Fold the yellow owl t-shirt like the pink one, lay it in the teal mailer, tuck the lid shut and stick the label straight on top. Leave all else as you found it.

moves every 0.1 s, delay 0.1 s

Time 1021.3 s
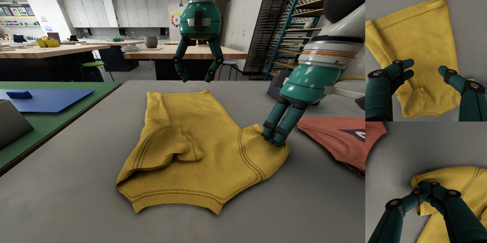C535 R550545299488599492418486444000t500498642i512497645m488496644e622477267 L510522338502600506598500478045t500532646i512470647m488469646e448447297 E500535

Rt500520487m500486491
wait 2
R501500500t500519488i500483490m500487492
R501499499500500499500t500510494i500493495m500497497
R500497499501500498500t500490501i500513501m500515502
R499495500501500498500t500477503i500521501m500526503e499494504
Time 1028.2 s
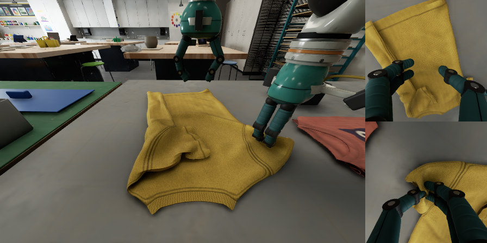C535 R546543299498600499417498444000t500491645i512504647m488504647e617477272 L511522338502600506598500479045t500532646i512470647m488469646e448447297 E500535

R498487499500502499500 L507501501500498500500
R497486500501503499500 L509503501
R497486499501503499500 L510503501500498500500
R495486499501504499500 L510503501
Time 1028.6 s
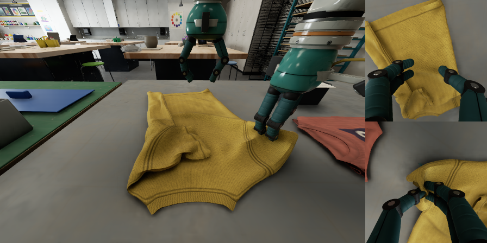C535 R545538299499600500415499447000t500491645i512504647m488504647e616475273 L514523339502600506598500481045t500532646i512470647m488469646e451448297 E500535

R494487499501505499500 L510503501501498500500
R493488499502505499500 L509503501
R491489498502505499500 L509503501500499500500
R490490498502505499500 L510503501500498500500
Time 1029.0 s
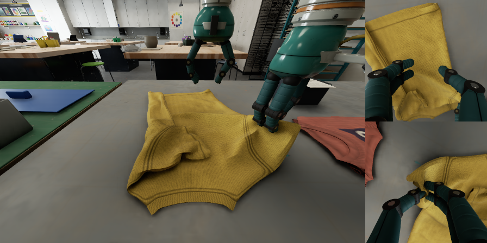C535 R542533298501600503412502453000t500491645i512504647m488504647e614473275 L519524339501600507599500483045t500532646i512470647m488469646e456450296 E500535

R490490498502505499500 L510503501
R489491498502505499500 L509503501501499500500
R488492498502506499500 L509503500501498499500
R487493497502506499500 L508503501
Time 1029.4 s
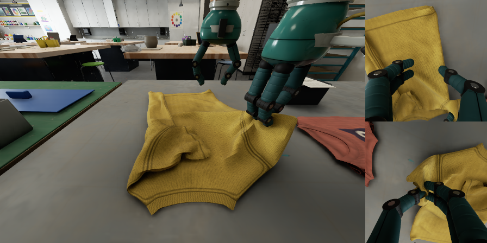C535 R538528297502600506408504461000t500491645i512504647m488504647e610472279 L523525340501600508599500486045t500532646i512470647m488469646e461452296 E500535

R487494497503506499500 L508503501500499500500
R487494497504506498500 L508503500500499500500
R487495498504507498500 L508503500501499500500
R486496498503507498500 L507503500501499500500
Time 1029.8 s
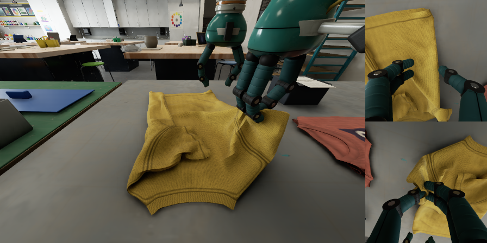C535 R532525296505599510405508470000t500491645i512504647m488504647e605472283 L526526340501600508599499488045t500532646i512470647m488469646e464453295 E500535

R486496497503506498500 L506503500500499500500
R486497497503506498500e481496511 L506503500500499500500
R486498498503506499500e481490510 L505503500500499500500
R488498498503505499500e485489508 L504502500500499500500
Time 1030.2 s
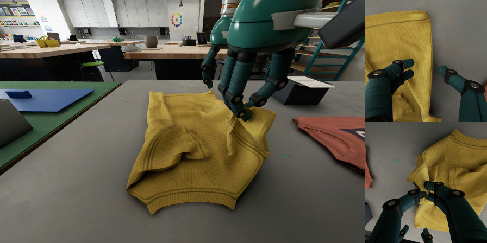C535 R525524295510598515403512481000t500491645i512504647m488504647e595470289 L529528340501600508599500490045t500532646i512470647m488469646e468455294 E500535

R492499498502503499500e488491506 L503501500500499500500
R496500499e494495503
hold
hold
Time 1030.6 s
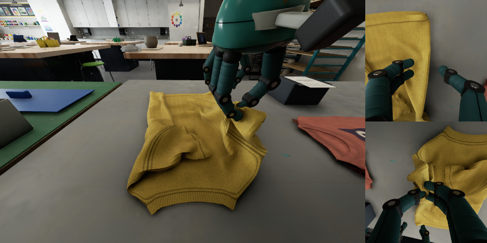C535 R523524295511598516402514484000t500491645i512504647m488504647e591468291 L530528340501600508600500490045t500532646i512470647m488469646e470456293 E500535

L500501500
hold
hold
hold
L500503499
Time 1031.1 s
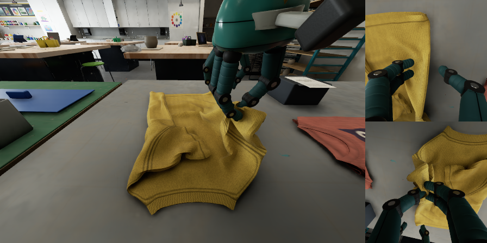C535 R523524295511598516402514484000t500491645i512504647m488504647e592468291 L530528340501600508600500490045t500532646i512470647m488469646e470456293 E500535

L499506498499500500500
L498511497498500500500
L498514497498500500500
L498515497498500500500
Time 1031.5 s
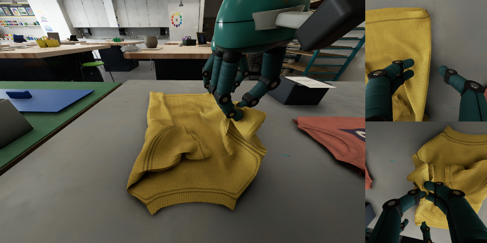C535 R523524295511598516402514484000t500491645i512504647m488504647e592468291 L530531339501600506600500490045t500532646i512470647m488469646e469457293 E500535

L499514497498500501500
L500515498
L500516499499500502500
L500515499
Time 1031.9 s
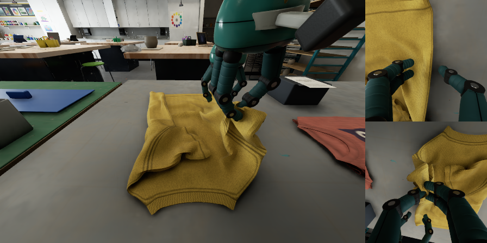C535 R523524295511598516402514484000t500491645i512504647m488504647e592468291 L529538338500600504600501490045t500532646i512470647m488469646e470462293 E500535

L500514499500500502500
L500512500
L501508499500500501500
L500504500
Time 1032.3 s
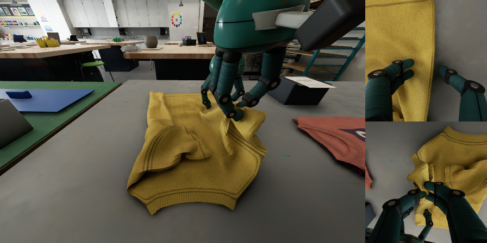C535 R523524295511598516402514484000t500491645i512504647m488504647e592468291 L529544338497600504599503490045t500532646i512470647m488469646e474466292 E500535

hold
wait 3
L499501500t500495500i500505500m500505500
hold
L498501500t500495500i500505500
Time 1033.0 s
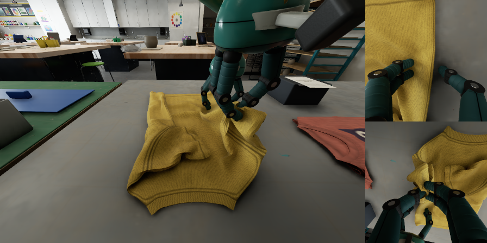C535 R523524295511598516402514484000t500491645i512504647m488504647e592468291 L529545338497600504599503490041t500530646i512472647m488471646e474467291 E500535

Lt500494500i500505500m500504500
L498501500t500495500i500505500m500504500
Lt500495500i500505500m500504500
L498500501t500495500i500505500m500504500
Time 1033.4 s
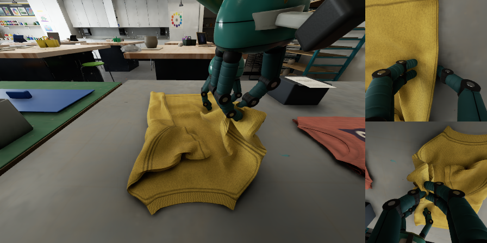C535 R523524295511598516402514484000t500491645i512504647m488504647e592468291 L528545338497600504599503490031t500524646i512477647m488475646e473467292 E500535

L498500501t500495500i500505500m500504500
L498501500t500495500i500505500m500504500
L498501500t500495500i500505500m500504501
L498500500t500495500i500505500m500504501
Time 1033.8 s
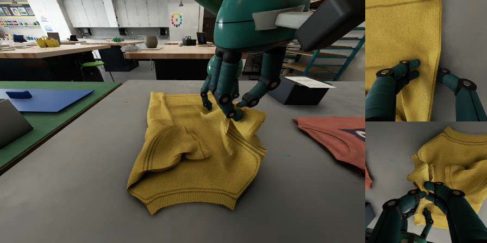C535 R523524295511598516402514484000t500491645i512504647m488504647e592468291 L528545338497600504600503491020t500518646i512482647m488480646e472466292 E500535

Lt500495500i500505500m500504500
L499501500t500495500i500505500m500505500
L498501500t500495500i500505500m500505500
Lt500495500i500506500m500505500
